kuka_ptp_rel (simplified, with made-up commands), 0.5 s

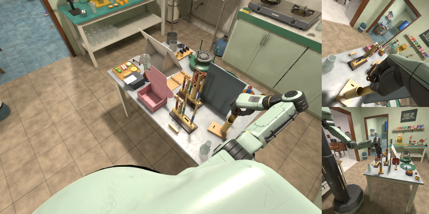R joints 93 46 56 43 -103 -102, 184 -643 278, 11 -15 -98, 96 27 7, 3, tips 19 44 148, 31 65 150, 8 67 149, -13 49 71. Torso joints 765. Base. Head -39 55. Camera 86 -46 974, 45 -36 -82, -63 -78 0

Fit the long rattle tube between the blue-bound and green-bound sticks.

PTP_REL {A1 0.04, A2 0.56, A3 2.51, A4 0.56, A5 -2.26, A6 2.16}
GRIP(0.0)
SET_ring({ring_x -0.1, ring_y 2.7, ring_z -2.5})
